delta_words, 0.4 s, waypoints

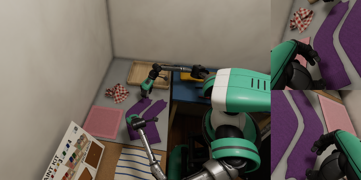R 87 976 861, 1 100 1, -71 1 -70, 38, tips 15 21 124, 24 73 126, 7 74 125, -10 40 66, -21 39 59. L 0 948 569, 1 100 0, 27 0 -96, 38, tips 15 -20 124, 24 -73 125, 6 -73 125, -10 -40 66, -21 -39 60. Base. Camera 1861, 0 73 68, 100 0 0

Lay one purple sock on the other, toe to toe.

R open 1t500500500i500500500m500500500r500500500l500500500 L down 20 away 5 cw 4 open 1t500501500i500500500m500500500r500500500l500500500 B500500500
